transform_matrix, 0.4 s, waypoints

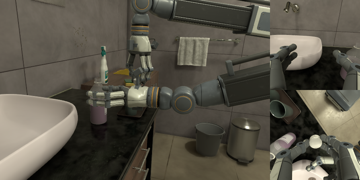R 694 -109 205, 1 0 -100, -65 76 0, 22, tips 0 -20 145, 12 19 146, -12 18 147. L 807 0 183, 98 -22 -1, -22 -98 -1, 90, tips 0 54 145, 12 -53 147, -12 -53 147. Camera 699 568 356, 0 -96 -27, -100 -1 3
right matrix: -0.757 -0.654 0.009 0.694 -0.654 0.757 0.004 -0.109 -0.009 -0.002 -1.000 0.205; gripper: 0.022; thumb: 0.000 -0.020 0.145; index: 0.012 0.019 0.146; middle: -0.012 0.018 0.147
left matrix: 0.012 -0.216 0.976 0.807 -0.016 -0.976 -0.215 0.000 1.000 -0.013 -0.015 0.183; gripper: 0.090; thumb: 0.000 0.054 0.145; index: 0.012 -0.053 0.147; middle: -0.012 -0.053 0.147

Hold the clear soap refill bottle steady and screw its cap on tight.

right matrix: -0.484 -0.875 -0.005 0.724 -0.875 0.484 0.000 -0.121 0.002 0.004 -1.000 0.254; gripper: 0.007; thumb: 0.000 -0.006 0.140; index: 0.012 0.009 0.143; middle: -0.012 0.006 0.142
left matrix: 0.050 -0.329 0.943 0.791 -0.026 -0.944 -0.328 -0.088 0.998 -0.008 -0.055 0.136
